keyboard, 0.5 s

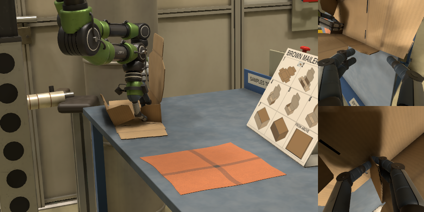R -70 513 1869, 25 93 26, 34 -34 88, 0, tips 0 -7 144, 12 7 146, -12 7 146. L -75 459 2185, 14 73 -67, -15 68 71, 73, tips 0 46 146, 12 -44 147, -12 -42 146. Base. Camera 536, -1 25 97, 100 4 0

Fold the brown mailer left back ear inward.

L> d23 f12 w8 k1 x19 thumb 0 -9 0 index 0 7 0 middle 0 7 0
